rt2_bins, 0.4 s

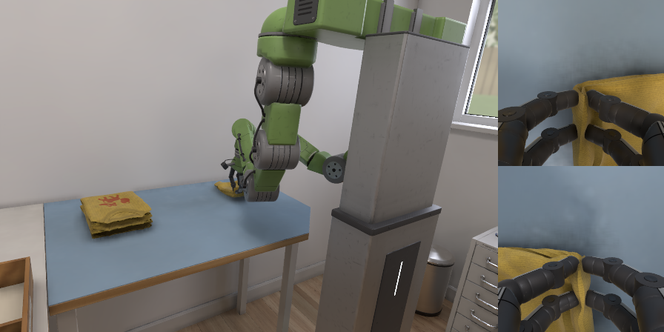R 505 -78 847, 14 7 -99, -99 1 -14, 0, tips 18 -8 143, 18 8 142, -18 9 143, -18 -9 143. L 501 37 847, 14 -8 -99, 99 2 14, 3, tips 18 10 144, 18 -9 143, -18 -9 143, -18 10 143. Base. Camera -511 676 1282, 80 -54 -27, -54 -84 7

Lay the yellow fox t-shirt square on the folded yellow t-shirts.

0 131 128 158 128 123 128 255 128 128 128 128 128 128 128 128 128 128 128 128 131 128 158 128 122 128 255 128 128 128 128 128 128 128 128 128 128 128 128 128 128 128
